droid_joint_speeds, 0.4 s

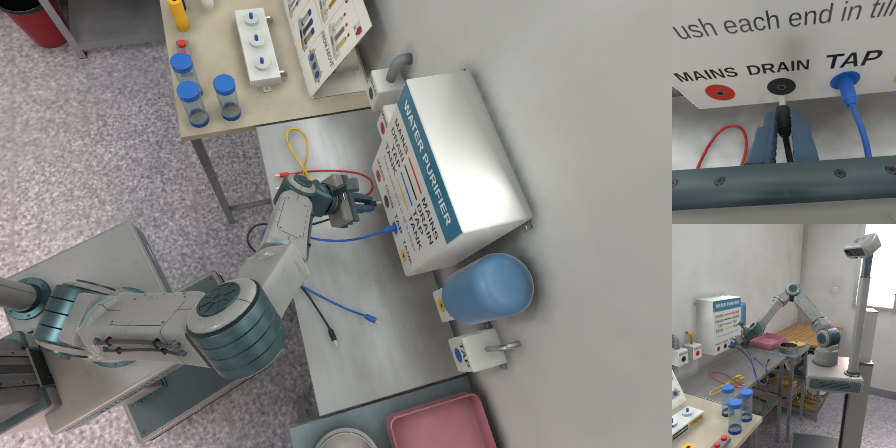R joints 44 49 59 119 50 -53 118, 663 -41 169, 76 -24 -60, -31 -95 -1, 13. Torso joints 536. Base. Camera 336 -258 1033, 26 23 -94, 84 -53 10

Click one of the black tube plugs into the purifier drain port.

[-0.04, 0.04, -0.04, -0.15, 0.04, 0.07, -0.10, 1.00, 0.000, 0.000, 0.000, 0.000]
